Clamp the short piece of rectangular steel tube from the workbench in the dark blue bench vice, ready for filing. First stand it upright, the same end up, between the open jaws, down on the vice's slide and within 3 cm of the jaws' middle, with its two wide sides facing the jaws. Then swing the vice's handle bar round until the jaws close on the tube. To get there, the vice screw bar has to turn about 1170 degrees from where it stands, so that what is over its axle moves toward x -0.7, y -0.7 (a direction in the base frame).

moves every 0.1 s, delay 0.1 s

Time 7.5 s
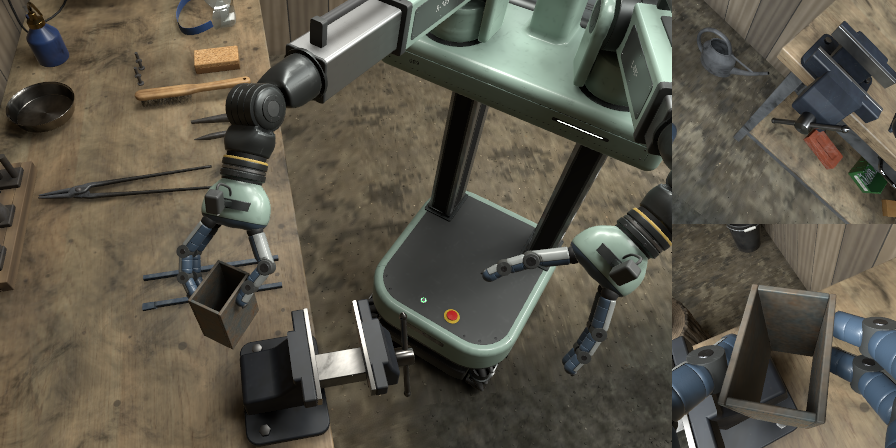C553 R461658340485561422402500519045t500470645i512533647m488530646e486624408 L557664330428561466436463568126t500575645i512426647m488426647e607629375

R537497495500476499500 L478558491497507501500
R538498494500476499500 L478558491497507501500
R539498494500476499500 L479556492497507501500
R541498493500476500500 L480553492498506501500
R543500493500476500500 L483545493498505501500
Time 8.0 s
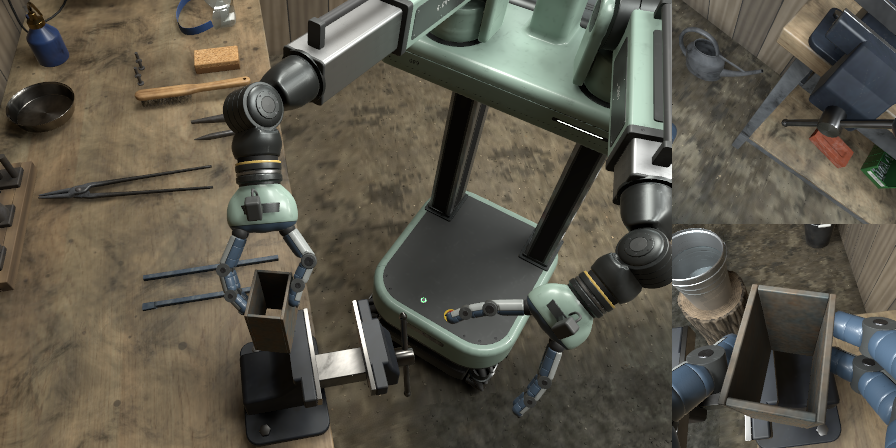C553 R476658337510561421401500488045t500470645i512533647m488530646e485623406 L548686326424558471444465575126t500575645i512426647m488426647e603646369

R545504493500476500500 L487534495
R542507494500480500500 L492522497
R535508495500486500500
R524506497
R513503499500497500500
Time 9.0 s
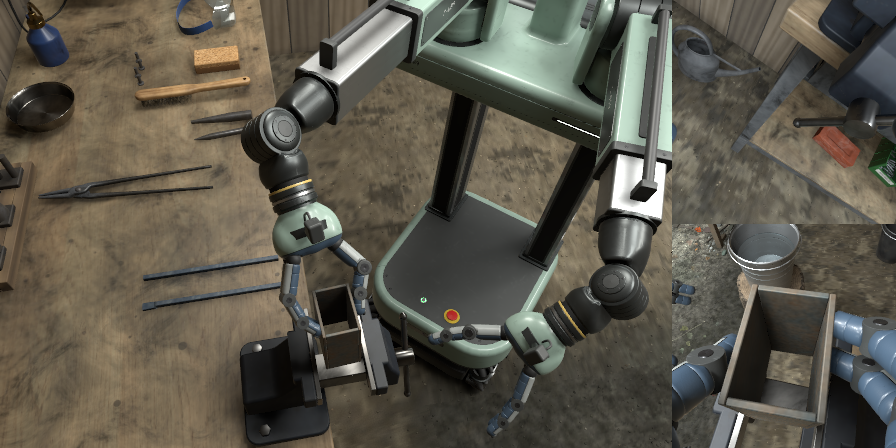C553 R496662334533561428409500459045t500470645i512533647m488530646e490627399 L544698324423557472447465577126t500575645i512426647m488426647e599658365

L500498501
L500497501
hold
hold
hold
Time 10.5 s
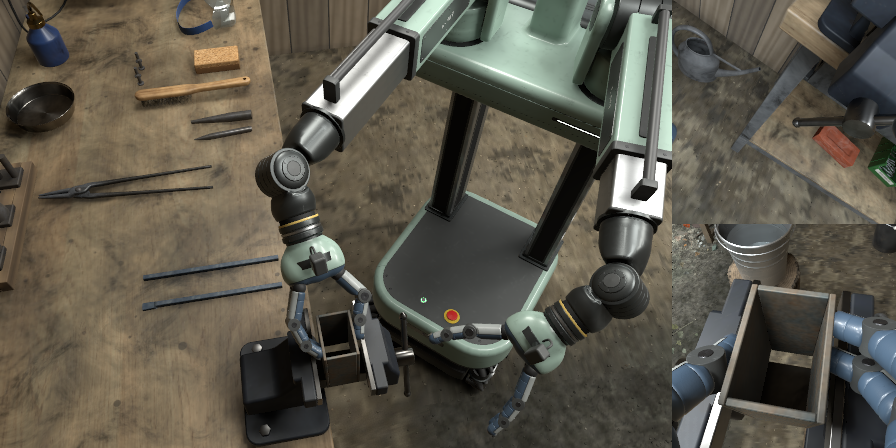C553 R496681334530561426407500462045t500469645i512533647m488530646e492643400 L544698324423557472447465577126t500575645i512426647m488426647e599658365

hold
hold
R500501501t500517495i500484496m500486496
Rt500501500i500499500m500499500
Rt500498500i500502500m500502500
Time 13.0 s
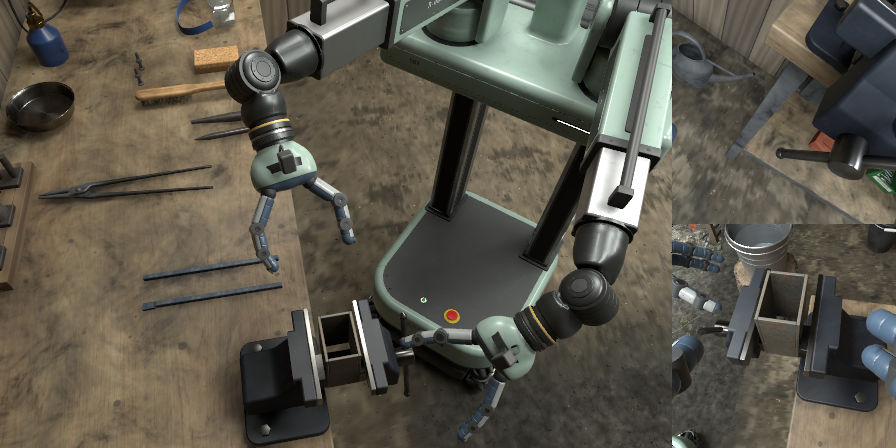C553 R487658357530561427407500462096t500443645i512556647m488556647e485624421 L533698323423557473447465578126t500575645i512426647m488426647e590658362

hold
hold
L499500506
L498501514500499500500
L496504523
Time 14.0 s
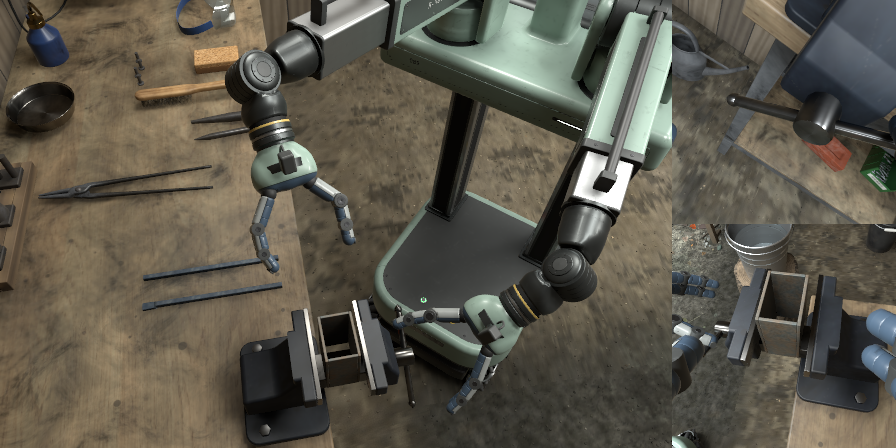C553 R487658357530561427407500462096t500443645i512556647m488556647e485624421 L531705335423557472446465576126t500573646i512426647m488426647e589662373

L500561495
L504557476
L508543456499501499500
L510526443t500494502
L511502438t500491504
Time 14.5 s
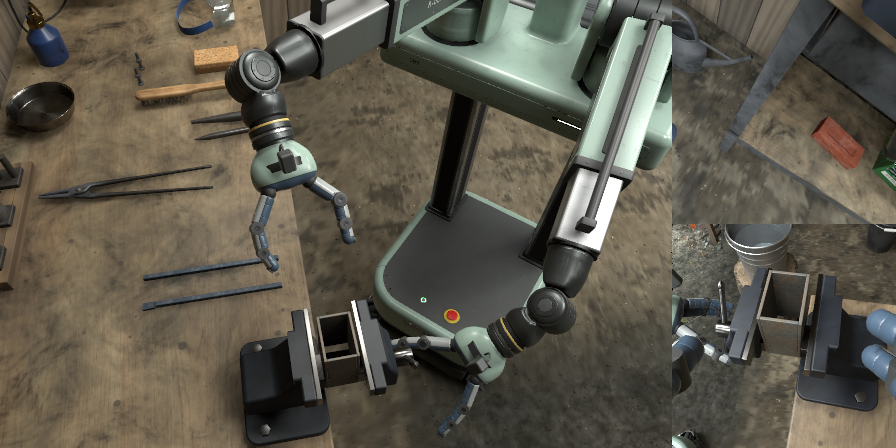C553 R487658357530561426407500462096t500443645i512556647m488556647e485624421 L531726330422557473447464577126t500584642i512426647m488426647e588680369

L511479439t500488506
L509457450t500486506
L506443466t500486506
L501436491t500488504
L496438514t500494502
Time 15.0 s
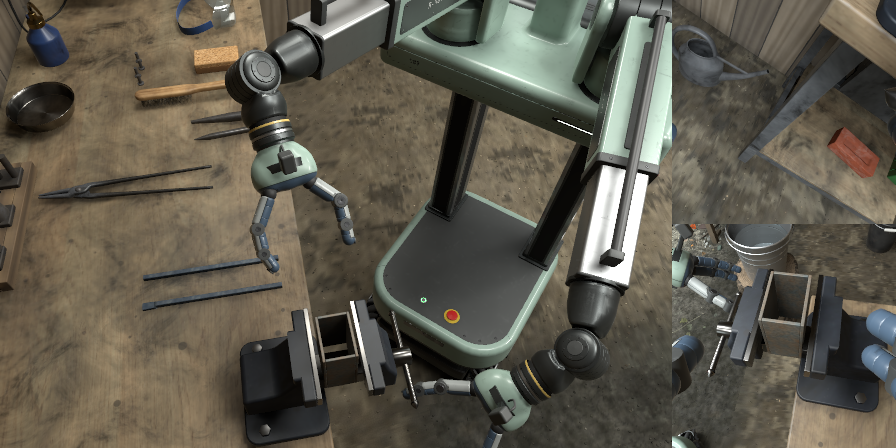C553 R487658357530561427407500462096t500443645i512556647m488556647e485624421 L534715310423557473447466578126t500570647i512426647m488426647e590675350

L491449537t500500501
L488465552t500506499
L486488560t500510497
L486510562t500515495
L487534553t500518493
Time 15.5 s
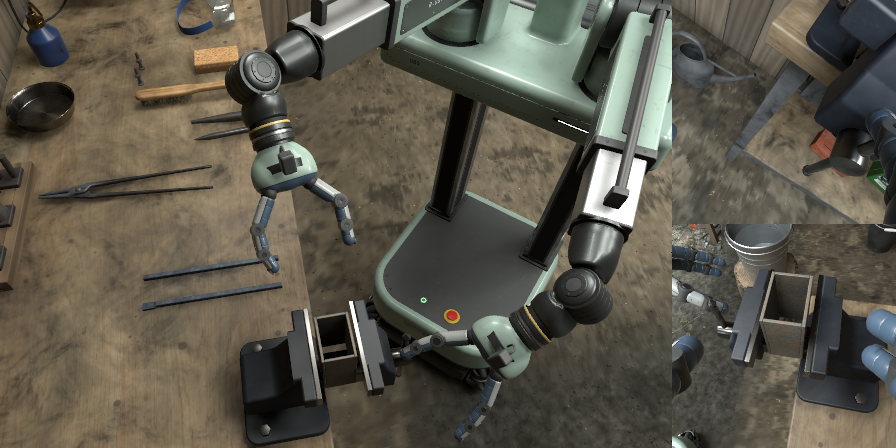C553 R487658357530561427407500462096t500443645i512556647m488556647e485624421 L532700326423557472446465577118t500561650i512426647m488426647e589659363

L490551540t500519493
L495560517t500517493
L501562495t500511495
L505553470
L508541453t500498501
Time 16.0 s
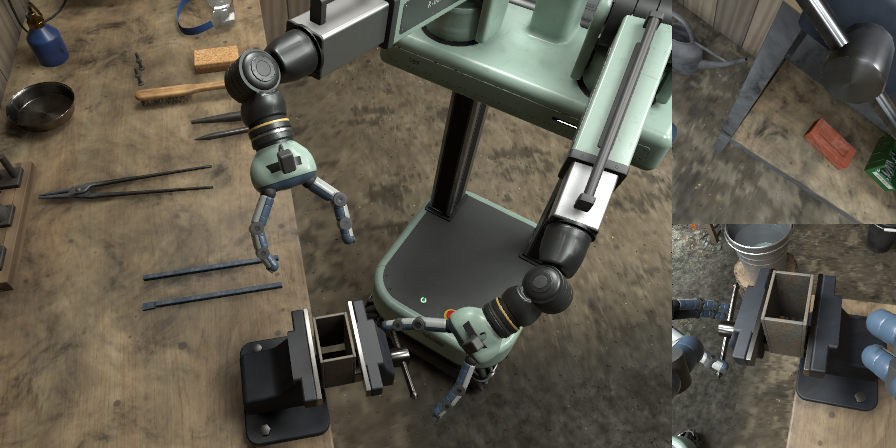C553 R487658357530561426407500462096t500443645i512556647m488556647e485624421 L529722335422557473447464576126t500588639i512426647m488426647e587678372

L511519441t500492504
L512498436t500487507
L511473440t500483508
L509454451t500482508
R500499500 L505439472t500482508
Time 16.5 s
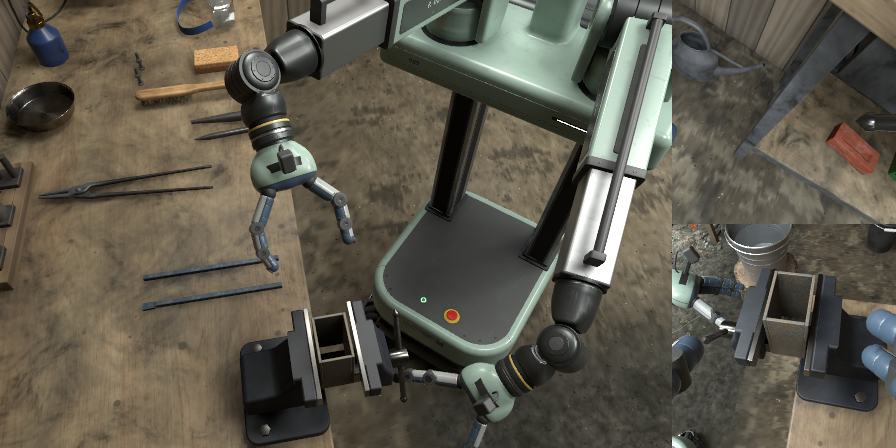C553 R487658357530561426407500462096t500443645i512556647m488556647e485624421 L532722313423557473448467579126t500580643i512426647m488426647e588678351

L500435494t500486506
L494440520
L490451540t500501500
R500499501 L488470554t500506498
L486491561t500511497
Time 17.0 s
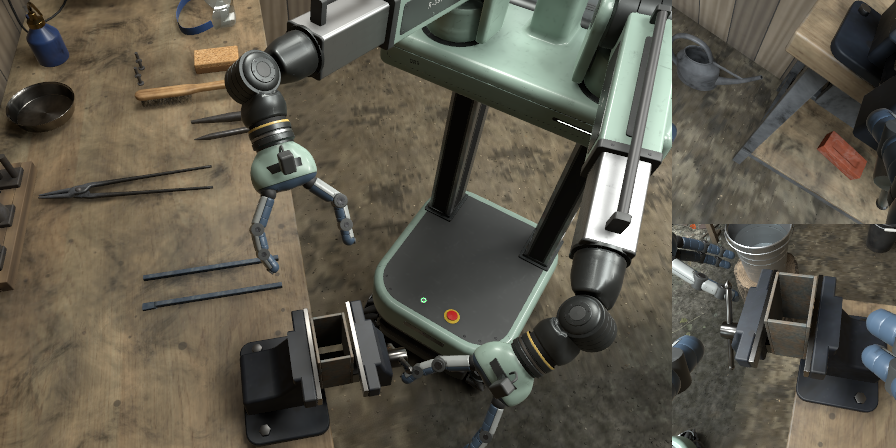C553 R487658357530561427407500462096t500443645i512556647m488556647e485624421 L532701317423558472447466578117t500560650i512426647m488426647e588662355

L486516560t500515495
L487537552t500518494
L491554534t500520493
L496562514t500517493
L502560488t500510495
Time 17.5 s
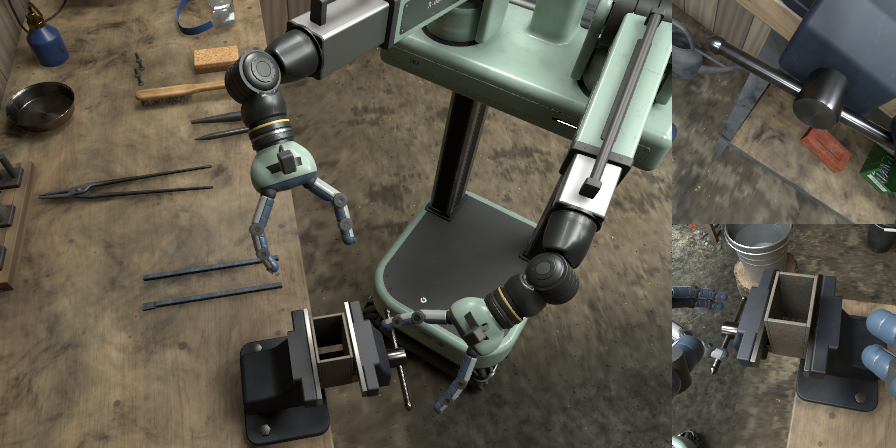C553 R487658357530561426407500462096t500443645i512556647m488556647e485624421 L527714337423557472446464576126t500580643i512426647m488426647e585671375

L506553467
R500500500 L509536450t500498501
L511517440t500492505
L512491437t500486508
L511469441t500482510
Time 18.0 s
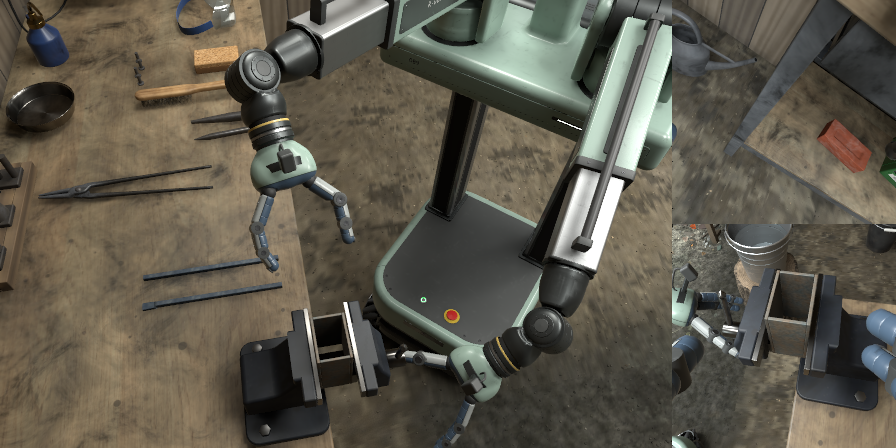C553 R487658358530561426407500462096t500443645i512556647m488556647e485624421 L529728323422557474448465578126t500591637i512426647m488426647e586683362

L508449456t500480510
L505438474t500482508
L498436501t500487505
L494441523
R500499501 L490456544t500501499
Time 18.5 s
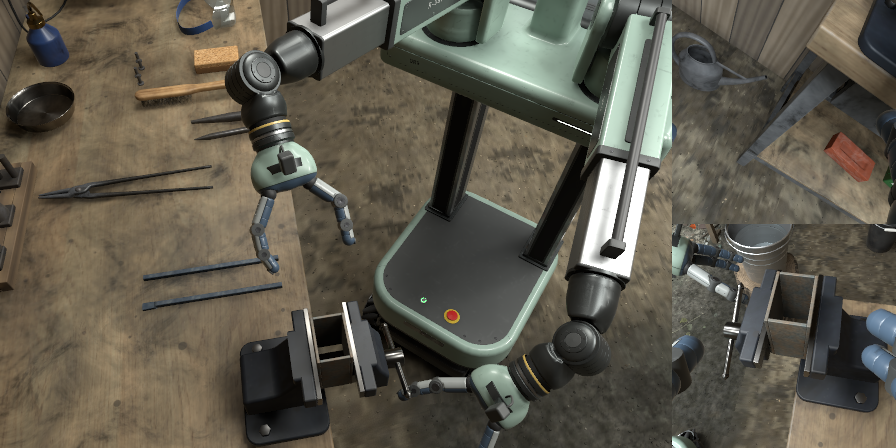C553 R487658357530561427407500462096t500443645i512556647m488556647e485624421 L531708311423558473447466578121t500564650i512426647m488426647e587669349

L488473556t500507497
L486498561t500512496
L486519560t500517495
L488536548t500520494
L491545534t500521493
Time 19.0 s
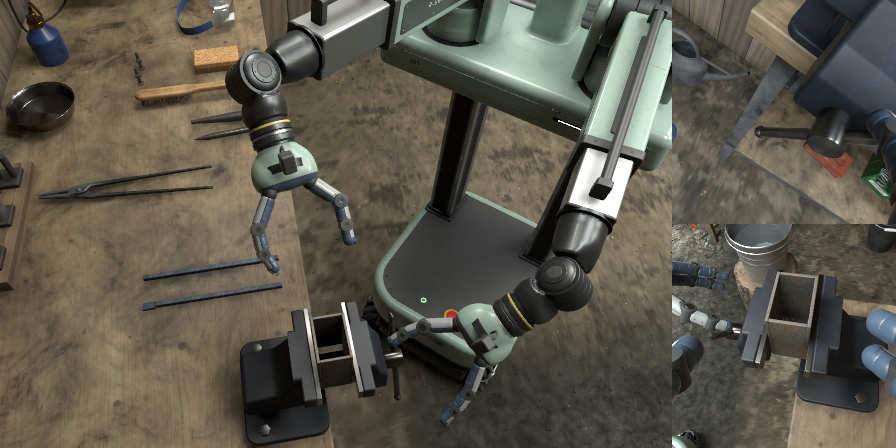C553 R487658357530561427407500462096t500443645i512556647m488556647e485624421 L527703332423557472446464576120t500563649i512426647m488426647e586661369

L496545517t500517493
L500540504t500509495
L501532496t500503498
R500499500 L502525492t500499500
L502518491t500495503
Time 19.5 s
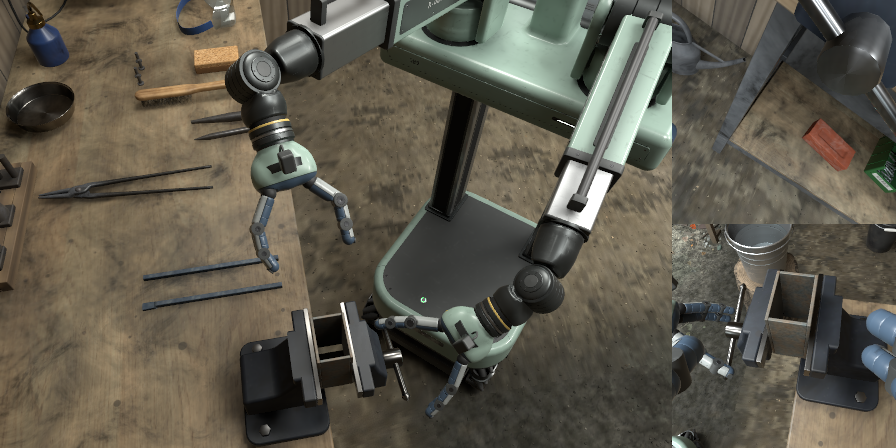C553 R487658357530561426407500462096t500443645i512556647m488556647e485624421 L525720337422557473447464576126t500588639i512426647m488426647e584676374

L502515492t500491505
L502510494t500487507
Lt500482509
Lt500479510
Lt500476511
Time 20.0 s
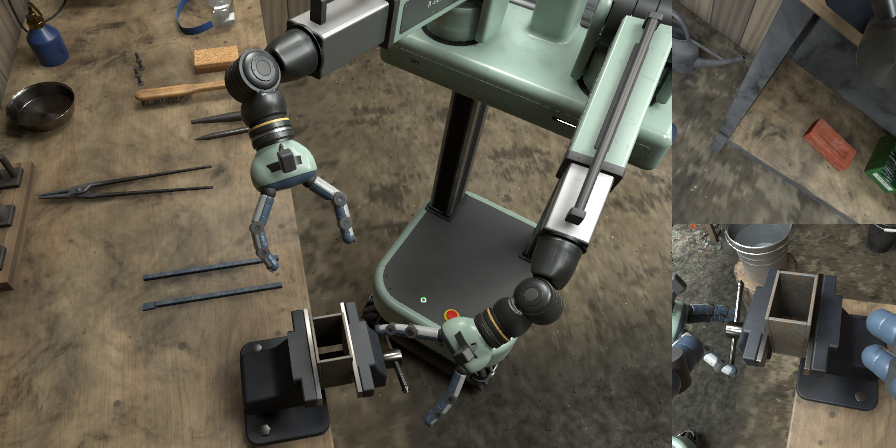C553 R487658358530561426407500462096t500443645i512556647m488556647e485624421 L526723335422557474447463576126t500590637i512426647m488426647e584679372

Lt500473512
Lt500471512
L502502496t500469512
L502495500t500468512
L506487504t500467512
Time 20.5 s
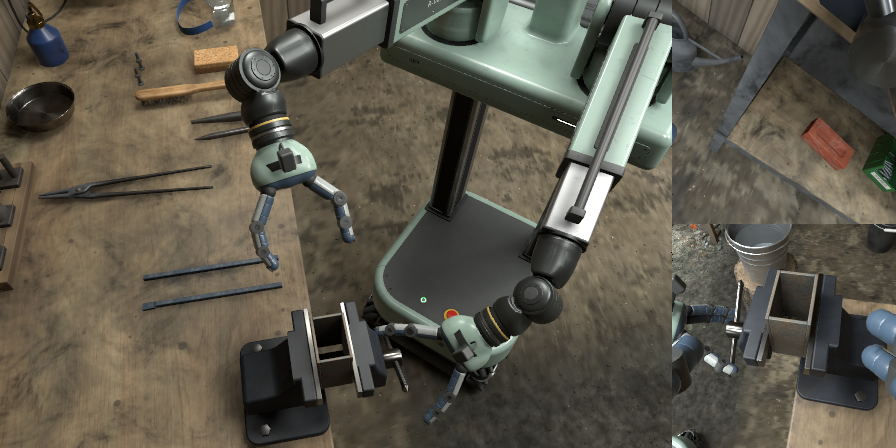C553 R487658358530561426407500462096t500443645i512556647m488556647e485624421 L525722336422557474448462576126t500583642i512426647m488426647e584678372

L522482508t500467511
L541480509t500471508
L556479510
R501499499 L556477510t500497500
L545478509t500518495
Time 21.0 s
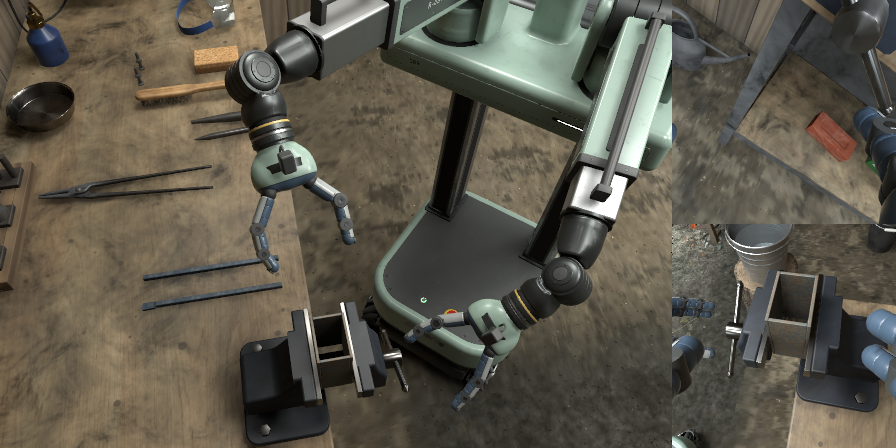C553 R487658357530561427407500462096t500443645i512556647m488556647e485624421 L538715340423557473447465577108t500551652i512426647m488426647e593672377

L533483506t500522494
L518490504t500516495
hold
Lt500503499
hold
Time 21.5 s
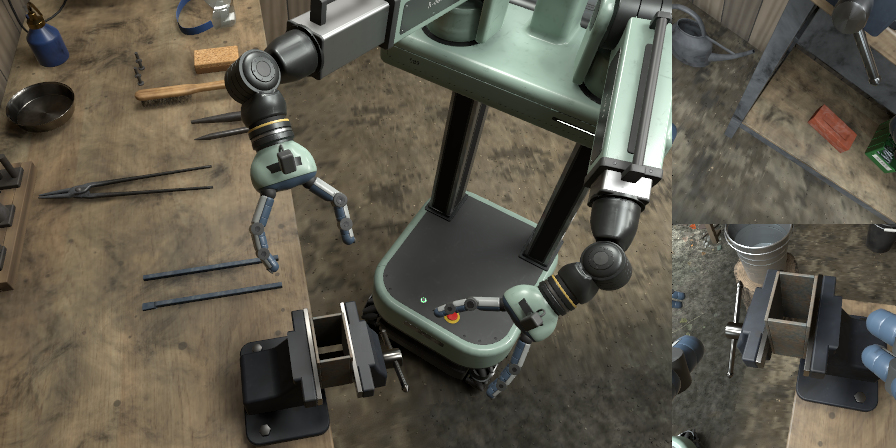C553 R487658357530561426407500462096t500443645i512556647m488556647e485624421 L549710342423557472447465577126t500574646i512426647m488426647e604667381

hold
hold
hold
hold
hold
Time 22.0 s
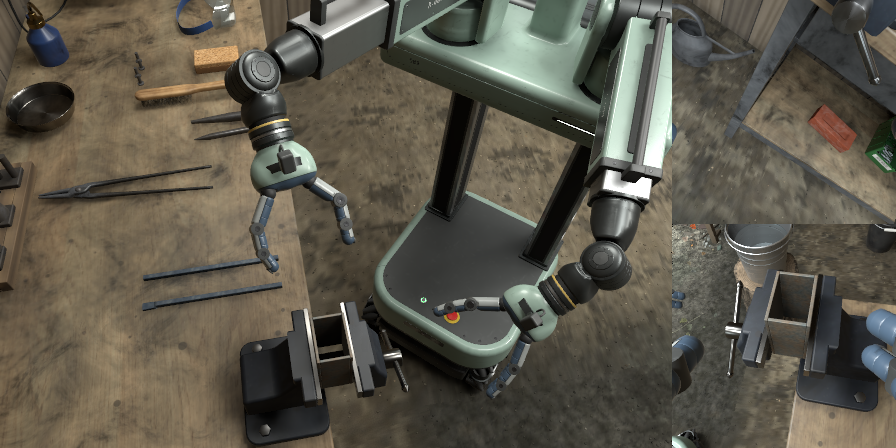C553 R487658357530561427407500462096t500443645i512556647m488556647e485624421 L549710342423557473447465577126t500575646i512426647m488426647e604666381

hold
hold
hold
hold
hold
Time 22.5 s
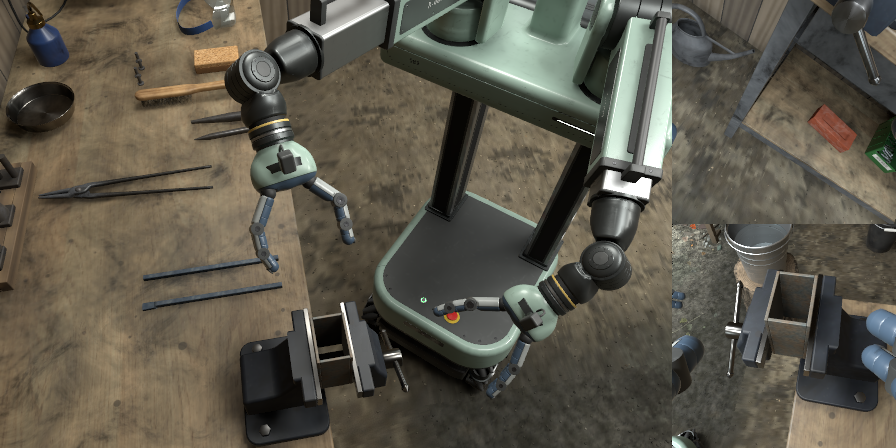C553 R487658357530561426407500462096t500443645i512556647m488556647e485624421 L549710342423557473447465577126t500575646i512426647m488426647e604666381

hold
hold
hold
hold
hold
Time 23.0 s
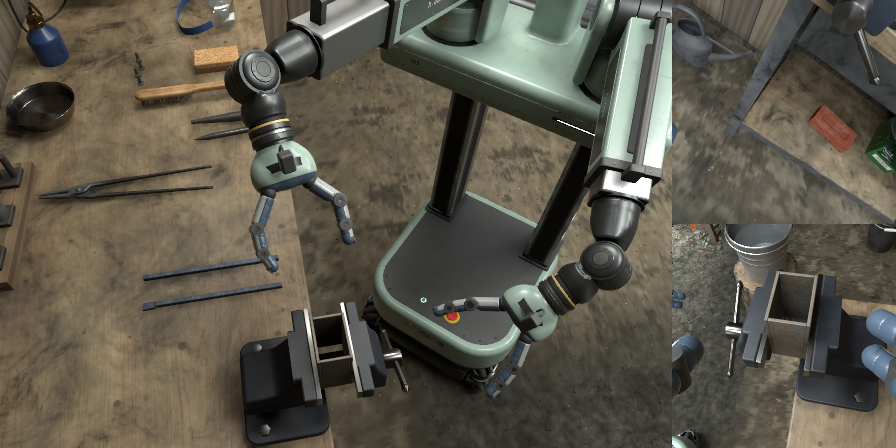C553 R487658357530561427407500462096t500443645i512556647m488556647e485624421 L549710342423557473447465577126t500575646i512426647m488426647e604667381

done
